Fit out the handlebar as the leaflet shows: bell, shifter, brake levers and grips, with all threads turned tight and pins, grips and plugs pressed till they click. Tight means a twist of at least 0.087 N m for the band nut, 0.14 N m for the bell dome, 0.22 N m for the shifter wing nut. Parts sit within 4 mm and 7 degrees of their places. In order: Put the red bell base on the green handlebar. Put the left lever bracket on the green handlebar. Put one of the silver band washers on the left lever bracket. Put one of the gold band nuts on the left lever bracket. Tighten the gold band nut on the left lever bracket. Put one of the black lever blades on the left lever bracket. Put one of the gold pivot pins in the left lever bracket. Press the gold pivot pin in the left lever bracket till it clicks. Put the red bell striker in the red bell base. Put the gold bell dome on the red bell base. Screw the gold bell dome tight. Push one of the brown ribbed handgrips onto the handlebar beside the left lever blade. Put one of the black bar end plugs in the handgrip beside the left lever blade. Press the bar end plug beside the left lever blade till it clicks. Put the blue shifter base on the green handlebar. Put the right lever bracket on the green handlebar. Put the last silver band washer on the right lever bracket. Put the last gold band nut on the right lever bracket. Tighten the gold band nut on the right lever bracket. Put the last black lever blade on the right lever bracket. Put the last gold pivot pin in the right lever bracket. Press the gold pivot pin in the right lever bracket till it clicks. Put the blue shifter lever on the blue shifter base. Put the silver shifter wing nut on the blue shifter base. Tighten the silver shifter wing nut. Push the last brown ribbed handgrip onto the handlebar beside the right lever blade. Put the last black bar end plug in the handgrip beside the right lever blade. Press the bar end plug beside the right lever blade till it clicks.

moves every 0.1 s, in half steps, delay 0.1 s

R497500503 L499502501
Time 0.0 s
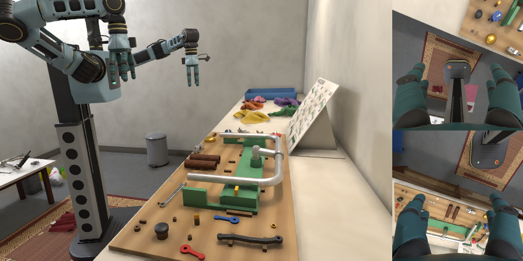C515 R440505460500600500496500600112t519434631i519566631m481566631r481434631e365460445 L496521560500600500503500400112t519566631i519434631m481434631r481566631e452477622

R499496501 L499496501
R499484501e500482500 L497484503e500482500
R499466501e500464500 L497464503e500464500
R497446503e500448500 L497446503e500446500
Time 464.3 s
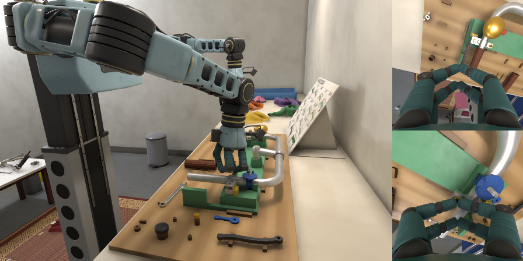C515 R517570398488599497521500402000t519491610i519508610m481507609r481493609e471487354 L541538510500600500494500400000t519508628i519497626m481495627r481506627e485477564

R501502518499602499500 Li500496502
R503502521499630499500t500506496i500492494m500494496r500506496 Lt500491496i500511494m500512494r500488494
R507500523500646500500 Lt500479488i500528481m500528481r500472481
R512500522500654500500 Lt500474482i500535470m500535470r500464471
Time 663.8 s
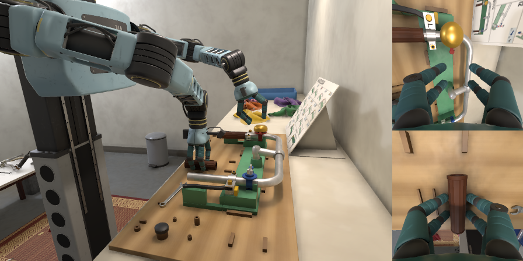C515 R499582445500600500469500405030t519477631i519523631m481523631r481477631e477496381 L553549468535593488588463470040t518528631i519472631m481472631r481528631e496485543

hold
hold
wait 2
R499500501
R500498503
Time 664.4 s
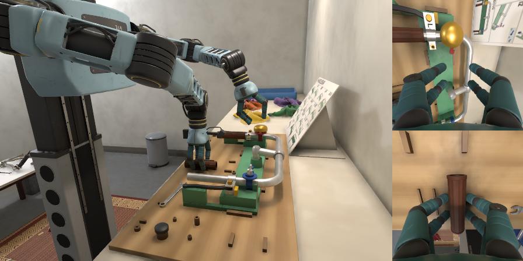C515 R499582445500600500469500405028t519478631i519521631m481521631r481478631e477496381 L553549468535593488588463470040t518528631i519472631m481472631r481528631e496485543

R500496503
R500494503
R500492503
R499490501
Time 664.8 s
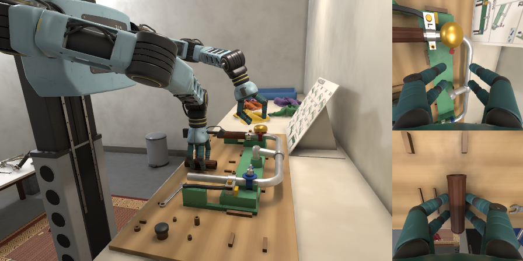C515 R499581445500600500469500405028t519478631i519521631m481521631r481478631e477495381 L553549468535593488588463470040t518528631i519472631m481472631r481528631e496485543

R499488501
R500488503
R500490503
hold
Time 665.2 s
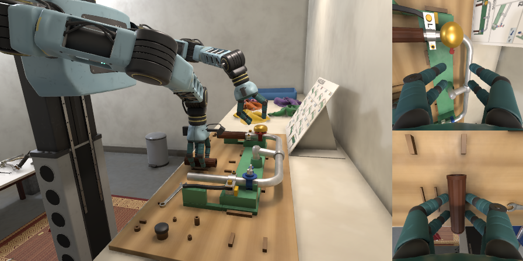C515 R499579445500600500469500405028t519478631i519521631m481521631r481479631e478494380 L553549468535593488588463470040t518528631i519472631m481472631r481528631e496485543

hold
hold
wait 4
R494500497
R488498487
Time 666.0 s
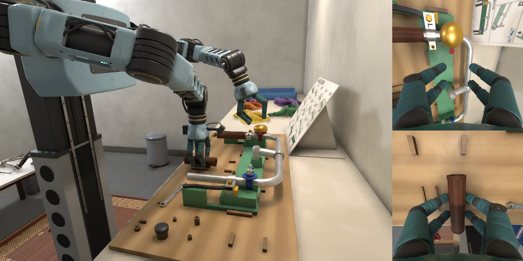C515 R499578445500600500469500405028t519478631i519521631m481521631r481479631e478494380 L553549468535593488588463470040t518528631i519472631m481472631r481528631e496485543

R476494473
R466492460
R455490451500500503500
R450488445
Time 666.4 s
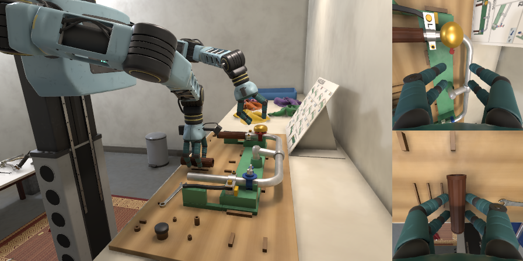C515 R495577441500600500469500405027t519478631i519521631m481521631r481479631e478492375 L553549468535593488588463470040t518528631i519472631m481472631r481528631e496485543

R446488444
R446488444500500503500 L498500504
R443488444500500506500
R445488442e479476427
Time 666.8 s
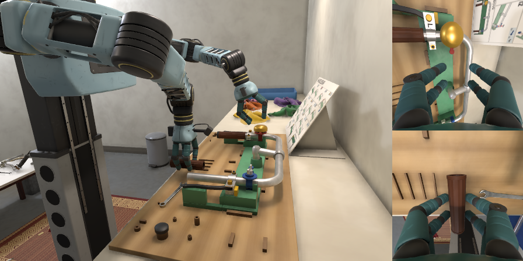C515 R487575431499600501469501405027t519478631i519521631m481521631r481479631e476490365 L553549468535593488588463470040t518528631i519472631m481472631r481528631e496485543

R445488442e478474431
R446488444
R449488444500500503500
R456488443501502504500
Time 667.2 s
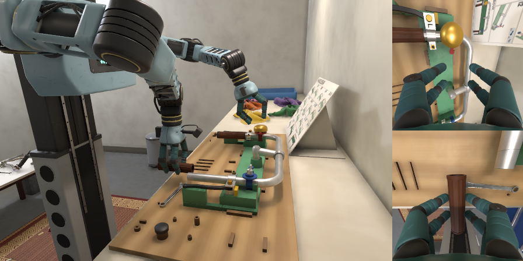C515 R478573422498600501469501405028t519478631i519521631m481521631r481479631e474486355 L553549468535593488588463470040t518528631i519472631m481472631r481528631e496485543

R470488441
R486490440
R497492449498500504500
R503494462
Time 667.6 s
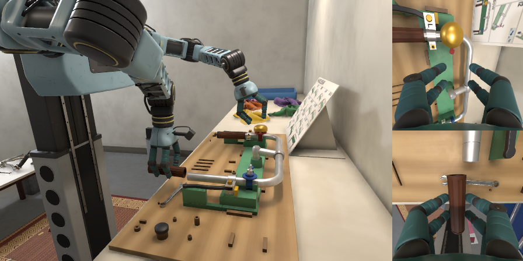C515 R474571412496600502468501405028t519478631i519521631m481521631r481479631e469483346 L553549468535593488588463470040t518528631i519472631m481472631r481528631e496485543

hold
hold
R501500499
hold
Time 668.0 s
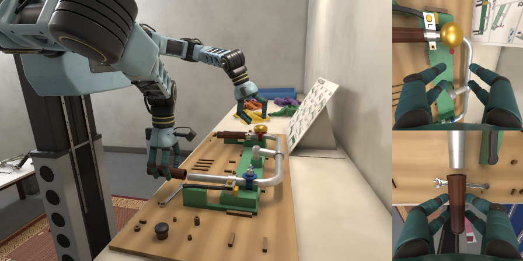C515 R474570408495600502468500405028t519478631i519521631m481521631r481479631e466481342 L553549468535593488588463470040t518528631i519472631m481472631r481528631e496485543

hold
hold
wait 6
R499500501501500501500
R500498503503500506500
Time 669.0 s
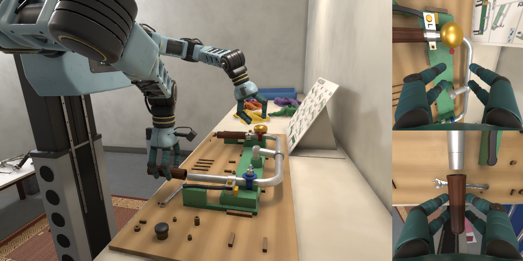C515 R475570408495600502468500405028t519478631i519521631m481521631r481479631e466481342 L553549468535593488588463470040t518528631i519472631m481472631r481528631e496485543

R501496501504500513500
R503494503505502517500
R504492502506502522500
R504490502509502524500
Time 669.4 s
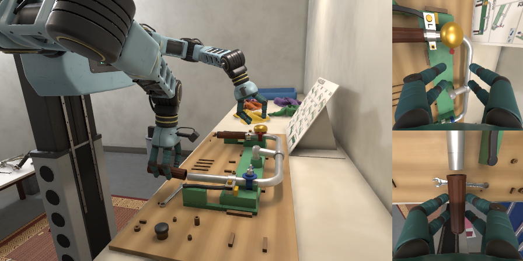C515 R475569408488599504468500405028t519478631i519521631m481521631r481479631e466481341 L553549468535593488588463470040t518528631i519472631m481472631r481528631e496485543

R507488502509500524500
R507488502509500524500
R508492500509500522500
R508494500508500517500
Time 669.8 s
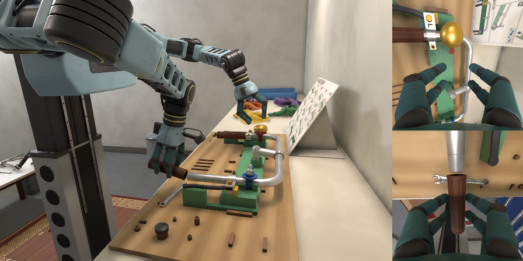C515 R476567408475597508467500405028t519478631i519521631m481521631r481479631e465482340 L553549468535593488588463470040t518528631i519472631m481472631r481528631e496485543

R507500499504500513500
R506504500
R501508501
R500510503
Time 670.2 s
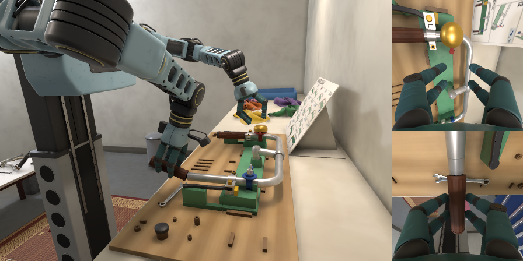C515 R477567407469594511468500405028t519478631i519521631m481521631r481479631e465483340 L553549468535593488588463470040t518528631i519472631m481472631r481528631e496485543

R500512503499500496500
R500512503498500491500
R497512503495500486500
R497512503494500481500t500501500
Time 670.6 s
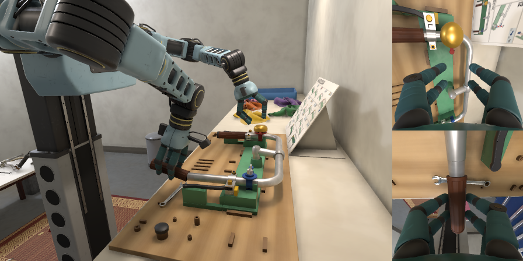C515 R477568408471595510467500405027t519478631i519521631m481521631r481479631e465484341 L553549468535593488588463470040t518528631i519472631m481472631r481528631e496485543

R497512503492500480500e497486494
R498512504492500480500t500501500
R500510503492500480500
R500510503494500478500
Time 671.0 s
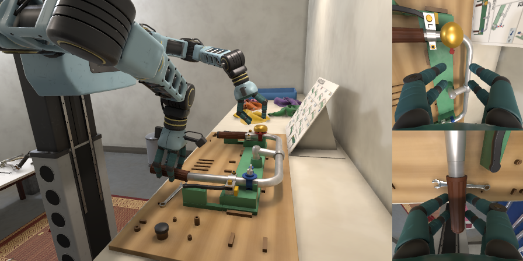C515 R477570407481598506467500405026t519478631i519521631m481522631r481479631e466482341 L553549468535593488588463470040t518528631i519472631m481472631r481528631e496485543

R499510501494500478500
R500510500492500480500m500498500
R503508500494500481500
R504508502495500486500m500498499
